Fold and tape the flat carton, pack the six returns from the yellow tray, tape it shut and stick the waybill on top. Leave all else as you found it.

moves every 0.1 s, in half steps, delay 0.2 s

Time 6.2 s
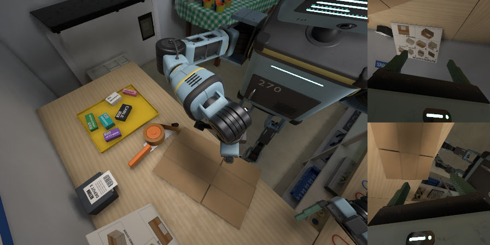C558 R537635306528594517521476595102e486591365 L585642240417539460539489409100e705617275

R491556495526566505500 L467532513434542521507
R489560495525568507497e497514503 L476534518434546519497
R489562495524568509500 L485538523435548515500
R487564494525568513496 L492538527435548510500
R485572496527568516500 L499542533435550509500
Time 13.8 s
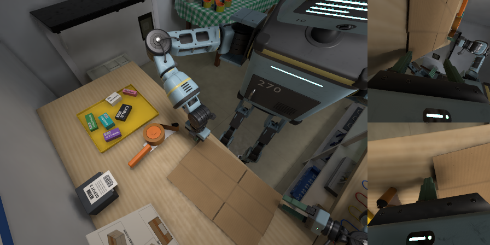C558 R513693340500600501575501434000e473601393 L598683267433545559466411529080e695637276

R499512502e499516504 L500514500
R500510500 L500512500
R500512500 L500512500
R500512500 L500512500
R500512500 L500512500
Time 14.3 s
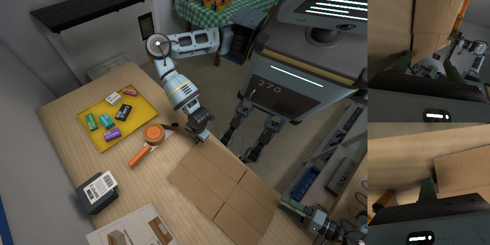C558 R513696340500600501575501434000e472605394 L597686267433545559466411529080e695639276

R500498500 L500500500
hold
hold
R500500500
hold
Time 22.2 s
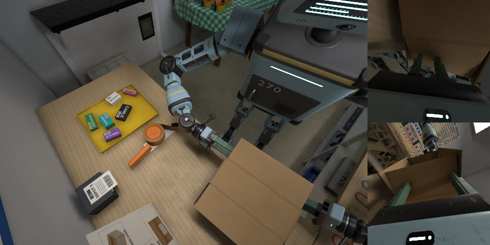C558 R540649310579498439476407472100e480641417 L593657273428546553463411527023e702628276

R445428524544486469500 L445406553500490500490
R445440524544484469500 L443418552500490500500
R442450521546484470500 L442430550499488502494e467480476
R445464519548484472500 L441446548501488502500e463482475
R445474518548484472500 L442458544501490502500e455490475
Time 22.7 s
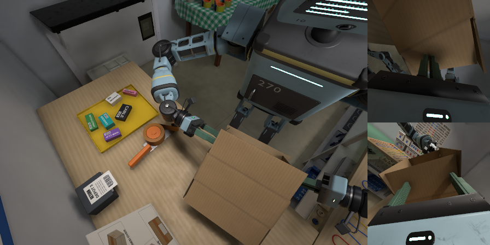C558 R523632316585498447458437434100e474625421 L579636286423546545460411523000e697622271

R446488514545486473500 L444476536499490502500
R448500508545486475500e495482480 L444492530499490502500
R452512501543486479500 L446504520499490502500
R455520491541488481500 L451514511499492502500
R461528485536490483500 L454522499502494501500
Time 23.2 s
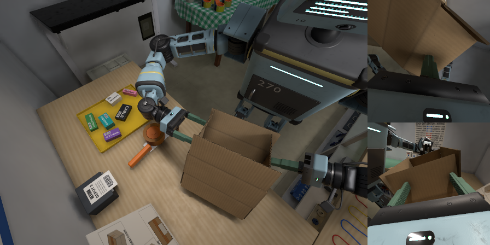C558 R509631318589498455456476414100e472620418 L566632293420546538459411520000e686620265

R466526480529490487500 L457522490500494500500
R474520474517492492500 L464520481
R480514467507494496500 L470514475499496502500
R485512465504496499500 L476510468
R490510462 L479508465
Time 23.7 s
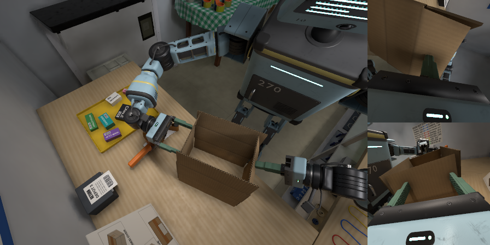C558 R498637312591497459459500409100e473623405 L557638289418546534457411518000e677624264

R491508464 L479506463
R495506467 L482506468
R500504479499498502500 L488504482
hold
R504504499 L494500500
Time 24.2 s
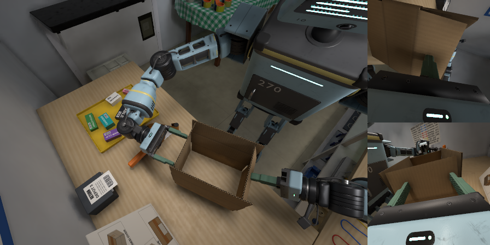C558 R495639303591497459459500409100e475624394 L553639281418546534458411518000e674625264

hold
R507504498503498505500 L493500502
R509506498508498517500 L484498506501502498500
R511508497514498531500 L474498511497502495500
R521512493520498545500 L474508511492502483500
R530518490524498555500 L476518510489500474514
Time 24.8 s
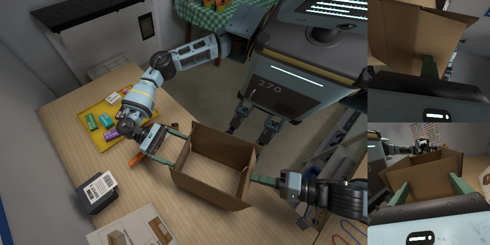C558 R495639303591509459459500409100e474621395 L551639281419548534456412519000e671625263

R532524488528498562500 L477512508487500471510
R530526490529498565500 L479500509487500473532
R525530493529498560500e502430478 L482480503488500476500
R520532495526498553500 L487464496488500476538
R511528497521498543500 L483452480487500471500
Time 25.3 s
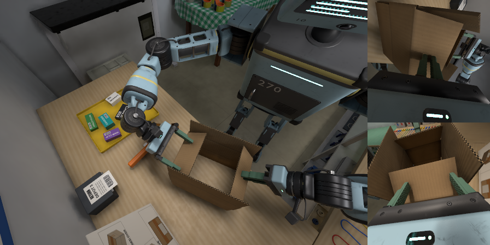C558 R501644300574559467459499409100e473604394 L547641283433568529438427527023e658615260

R506524500514498531500 L475452472487500467531
R502520501509498519500 L462464479486500469500
R499514502505500510500 L450480492487500473530
L439498510489498474500
R499508504503500503500 L433518523489498474520
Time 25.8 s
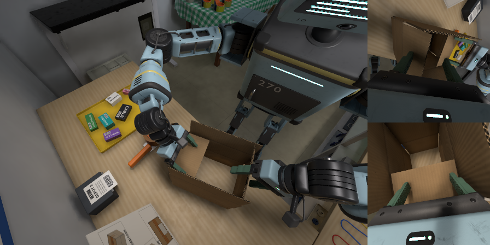C558 R503649299553581476460499408100e474597389 L538630279455587520420451535090e637600262

L434536527485500473500
L443552523484500468500
L455562518485500466500
L467572513485500466500
L481576509485500471500
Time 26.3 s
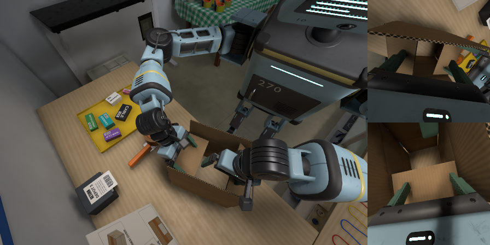C558 R503649299552582477460500408100e474596389 L524640284484598508409482538110e608595276

R499500502502500501486 L490574505489500480500
R497476503 L495548503495500490500
R497444503500500500476 L498522501
R500412508497500495500
R507400521498500491472
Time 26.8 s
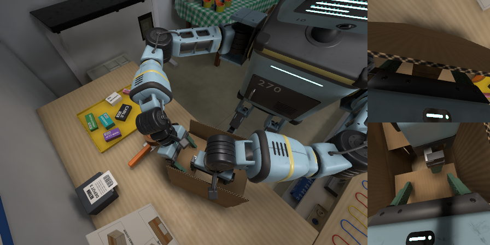C558 R503643300553582476460500408073e474594390 L521653285501600499408501539110e597599286

R513402543498500491500
R518422568498500493500
R521456581495500490500
R522488583495498488500
R519504570496498486500
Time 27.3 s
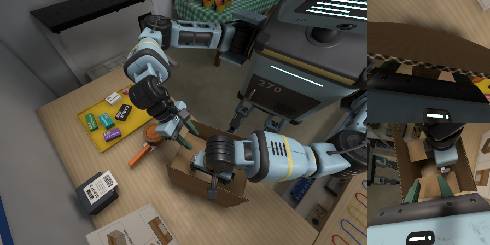C558 R507622311557578474460500409045e472589404 L521653285500600499408501539110e597599286

R516504552495500488500
R508504529498500493500
hold
hold
hold
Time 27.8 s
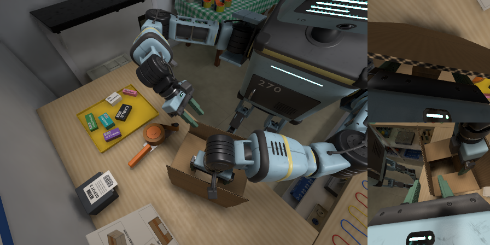C558 R511622325564571472460499408045e471593417 L521653285500600499408501539110e597599286

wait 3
R498502499
hold
hold
R498500499
hold
R498514501500500500495e501496504
R493540504500498500500
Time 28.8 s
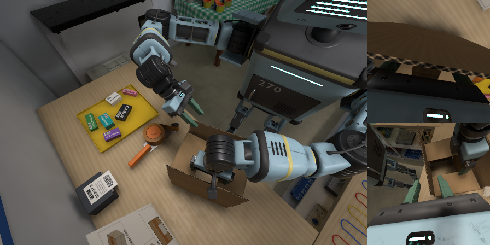C558 R510622325564571472460500408045e471593417 L521653285500600499408501539110e597599286

R492554506500498500491
R495550505
R498532501500500500470
R500514500
hold
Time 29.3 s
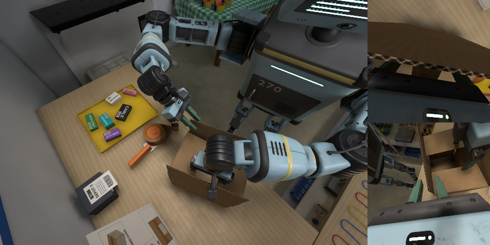C558 R509633326565571472461500408017e471596418 L521653285500600499408501539110e597599286

R501500498
R498500493509500496500
R494502484524500490500
R490504476538502484500
R487506471545502480500
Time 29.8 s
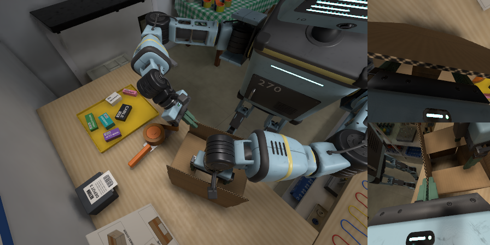C558 R509634325567571479462509408003e471595414 L521653285500600499408501539110e597599286

R488510470550502479500
R488514470550502479500
R489518472550502479500
R490518476547502480500
R493514481534502485533
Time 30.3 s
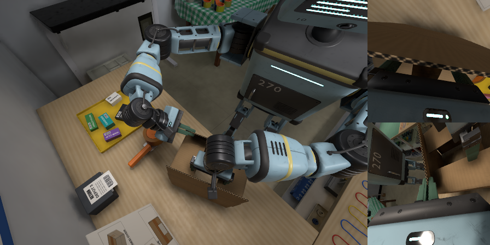C558 R506636318580560509468555423003e474597389 L521653285500600499408500539110e597599286

R496508491517502492500
hold
hold
hold
hold
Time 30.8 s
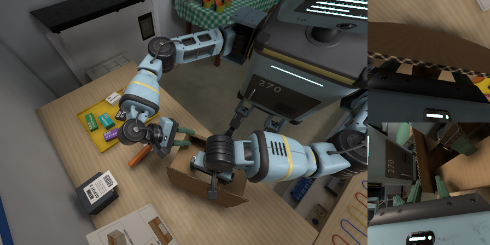C558 R505638316584552518472568433036e477600380 L521653285500600499408500539110e597599286

R496508491493500504500
R490518478478500510500
R487524471462500516510
R488524470450502521500e485490537
R487522471440502527503e480488557 L502494501502502501500
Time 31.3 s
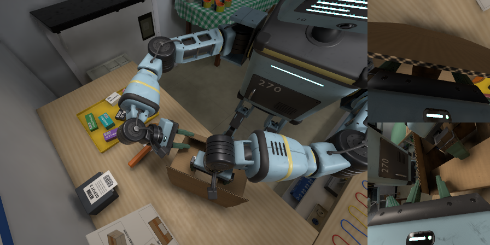C558 R503640312579561506467551420048e476600382 L521654285500600499408500539110e597599286

R489516474434502529500 L500472500502504501500
R489512480431502530495 L499438498499514504482
R493510488426502533500 L497408497497530512500
R496512499438502528478 L496392493495550519467
R502516509460500518500 L495390488491568524500
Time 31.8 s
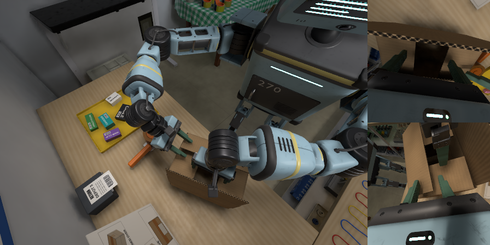C558 R501643306563571468461493408047e471599401 L520641285496600498413497550091e599593285

R506538516485500510472 L496408478490582528478
R509540519501500504500 L497436466489588530500
R508536515508500500469 L502464455487592532488
R506520508509500496500 L507486452487590532500
R503516505509500496500 L508506457489586530500
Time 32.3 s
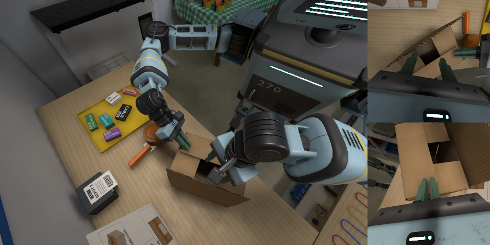C558 R502646310559569458461478410000e470602410 L520620278469595502474490596046e612586275

L505522466490580528500
L502524480492562521500
L500514492497530512500
L498504499499508504503
hold
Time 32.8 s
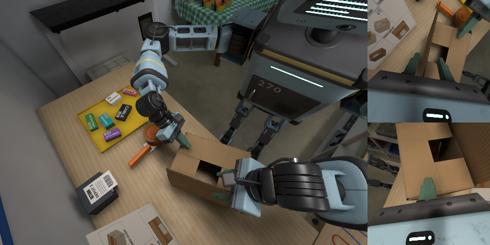C558 R503647310560570460461482410000e470602409 L522623271454587518534499594046e620596269

L500500500501500498497
hold
hold
hold
R501508502 L504526495499498502495
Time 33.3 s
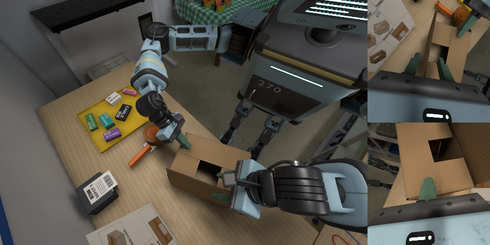C558 R503647310560570460461482410000e470602409 L522623271455587518535499594045e620596269

R501510502 L507548491499498504485
L507552491
L501540496499500502470
L500524500
L500508500
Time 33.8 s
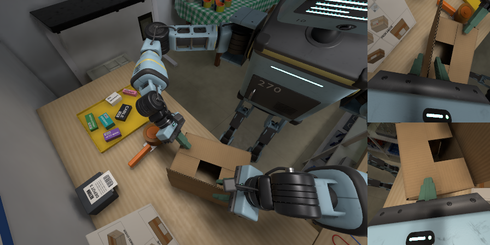C558 R503648310560569460461482410000e470602409 L523633270453587517534500594009e623602267

hold
L501502498496500501500
L502502507482500505500
L506504514468500512500
L509506521456500515500
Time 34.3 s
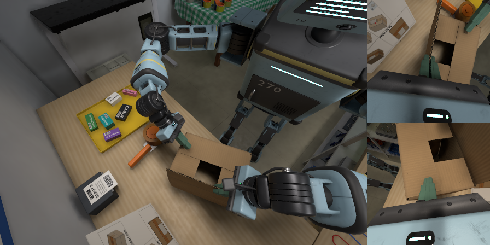C558 R503647310560569460461481410000e470602409 L523633271451586513534505594003e624602266

L510510524449500517500
L510514524447500518500
L510516524447500518500e511488497
L509518521449500517500
L506518516456502515533
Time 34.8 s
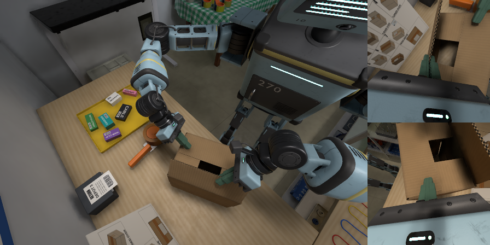C558 R503647310560569460461482410000e470602409 L526635278438575475529551581003e631599264

L504512509474500509500
L501508504491500504500
hold
hold
hold
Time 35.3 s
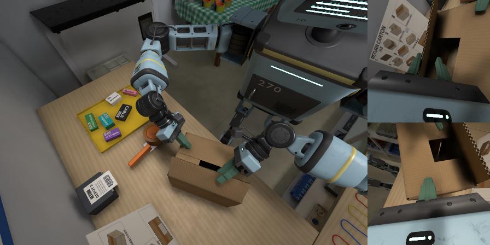C558 R503648310560569460461482410000e470602409 L527638280433563461524569569036e630600264

L501502504502500499500
L506512516516500494500
L509524527530500488509
L512528532545502482500
L512524530556502479520
L510524530561500476500
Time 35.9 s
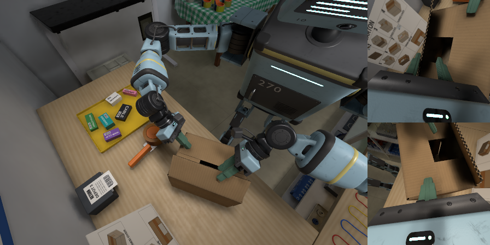C558 R503647311560569460461482410000e470602409 L528640285438574475529552581047e630601264

L509522527559500477500
L507522521551500481500
L504524514542500485500
L503526511524500488500
L502528507510500495500e498510501
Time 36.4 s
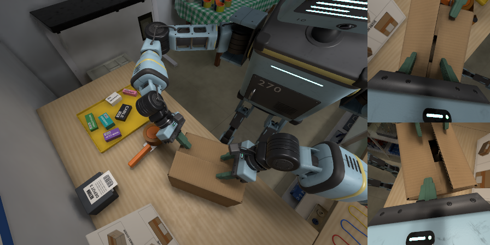C558 R503648311560569460461482410000e470602409 L530644290451586513533505594060e630607264

L503526505
L501520504
hold
hold
hold
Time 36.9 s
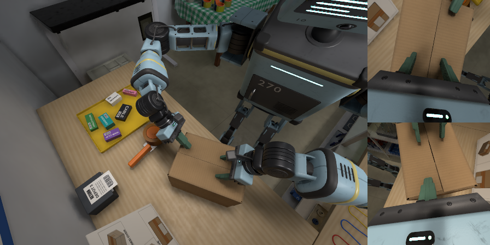C558 R503648311560569460461482410000e470602409 L530648291452586516533501594060e630609264

R500498500
R498484499
R489460503
R477442508 L501506502501500498515
R468430512 L501498502
R464428510499502498514 L499488504501500498516
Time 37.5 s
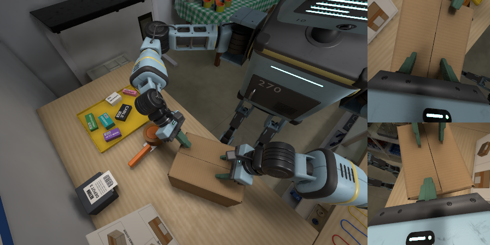C558 R500640311560570460461482410000e470599410 L530648291452586516533501594067e630609264

R473448507490514483508 L499480502
R482474503479528465508 L499474502502500499516
R476498505471542456500 L498470501
R462512508471554456506 L498470499500500500509
R451530513474564461500 L500462500
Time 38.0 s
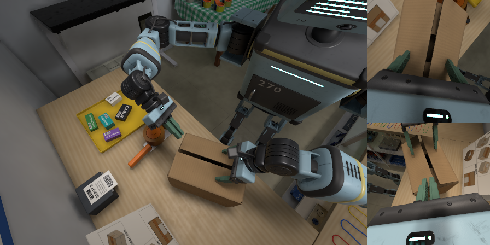C558 R493628313563550440441481422013e471602422 L530641292453587517533500594100e630605264

R441544516480570467506 L502456499500498500500
R432556518489574472500 L517452492501490498500
R426568518499576475507 L534454485501484498500
R424576520510576480500 L558460473500480500500
R428576519518574482506 L574474467500480500500
